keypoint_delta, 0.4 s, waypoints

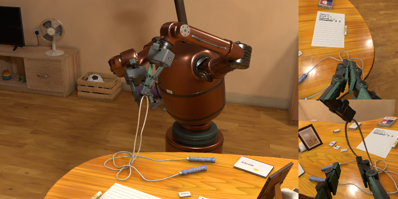R -16 660 1545, 27 47 -84, -95 0 -31, 40. L -12 578 1458, -39 81 -43, -74 0 67, 2. Camera 1663, 0 39 92, 100 0 0

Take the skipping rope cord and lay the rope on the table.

R500503487 L500500500504500497497500503
